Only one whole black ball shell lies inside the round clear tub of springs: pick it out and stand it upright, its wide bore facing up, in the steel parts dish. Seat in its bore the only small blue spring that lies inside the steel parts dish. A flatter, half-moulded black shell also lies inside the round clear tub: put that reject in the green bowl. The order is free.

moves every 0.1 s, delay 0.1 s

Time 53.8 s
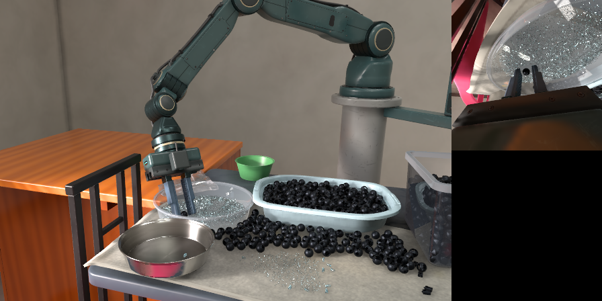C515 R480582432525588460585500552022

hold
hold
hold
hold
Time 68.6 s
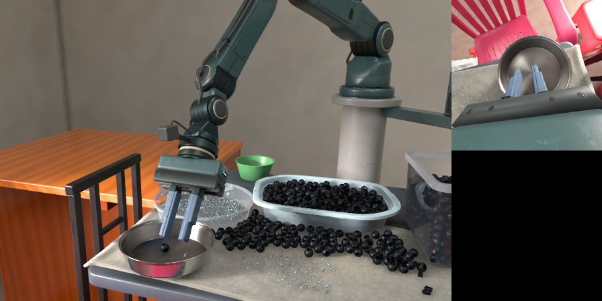C515 R481573389479580443406500534023

R505504497
hold
R500501500
hold
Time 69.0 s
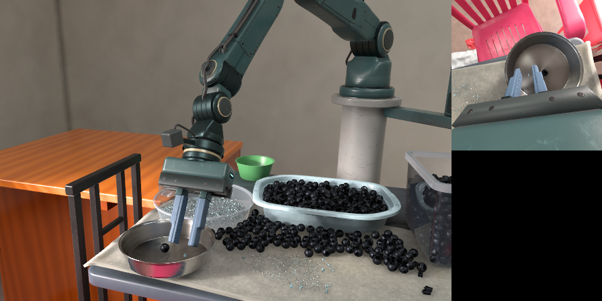C515 R484574388482584449406500533023

hold
hold
hold
hold
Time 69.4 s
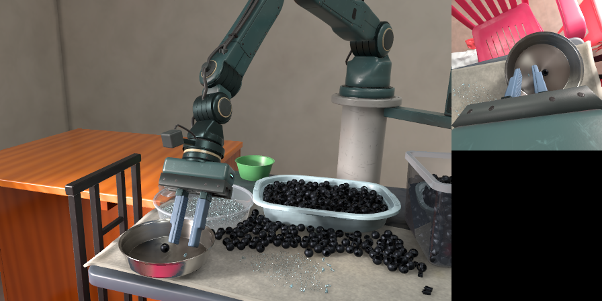C515 R484575388482584449406500533023

hold
hold
hold
hold
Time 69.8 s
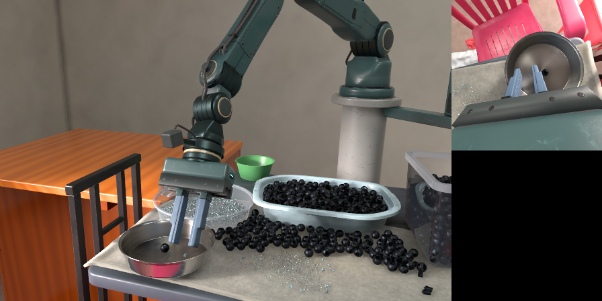C515 R484575388482584449406500533023

hold
hold
hold
R500506501500499500497
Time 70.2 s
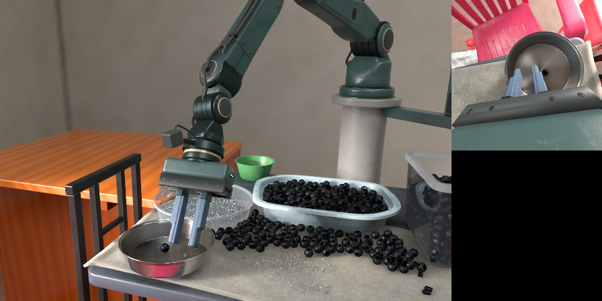C515 R484575388482584449406500533023

R500512501500500500496
R500513501500500500500
R500510500
R500505500
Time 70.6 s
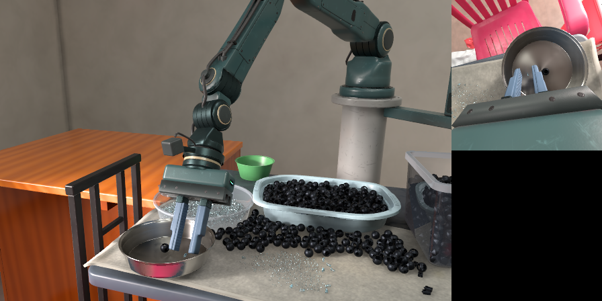C515 R484578388482584449405500533020

R500502500500500500497
hold
R501501500500500500497
hold
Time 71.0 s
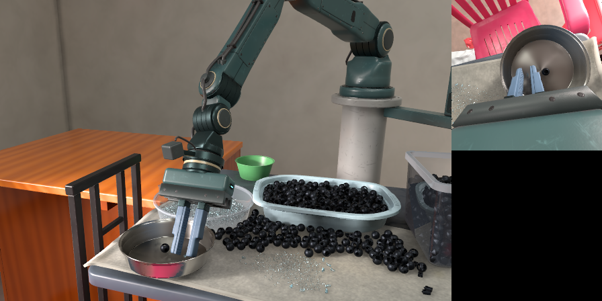C515 R484579388482584448405500532016

hold
hold
hold
hold
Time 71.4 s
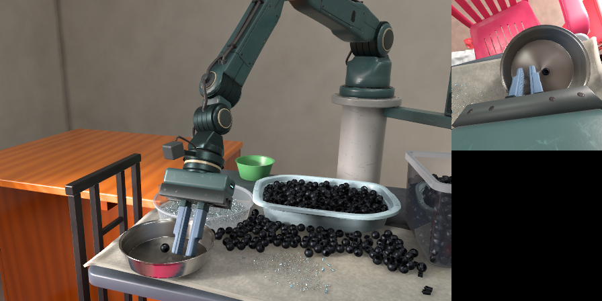C515 R484579388482584448405500533013

hold
hold
hold
hold
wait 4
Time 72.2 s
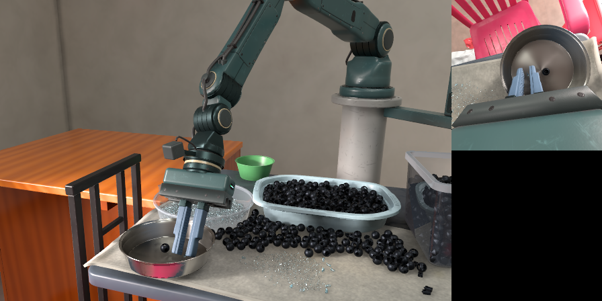C515 R484579388482584448405500533013

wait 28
R500501500500500499497
hold
hold
hold
hold
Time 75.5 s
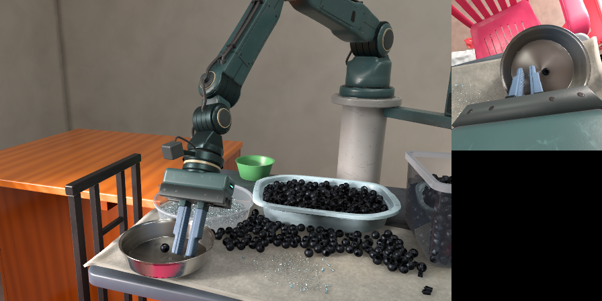C515 R484579388482584448405500533010

R501501500500500500497
hold
R501501500500500500497
hold
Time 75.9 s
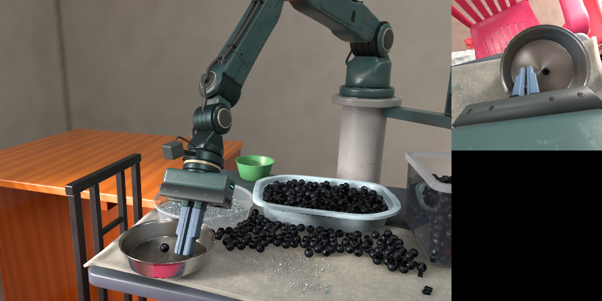C515 R484579388482584448405500533003

hold
R500501500501500500508
hold
hold
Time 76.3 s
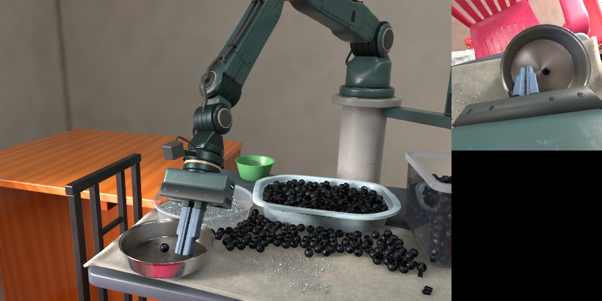C515 R484579388482584449405500533003

hold
hold
hold
hold
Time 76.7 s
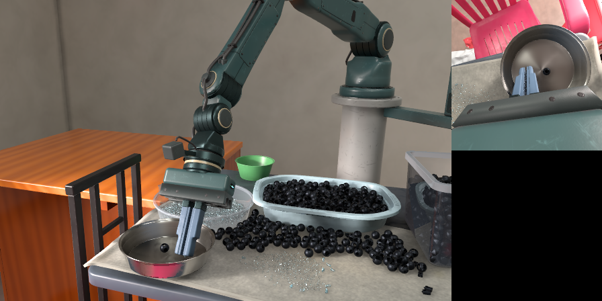C515 R484579388482584449405500533003

R500491500
R500480500500499501500
R499476500503495505500
R499481501506492508500
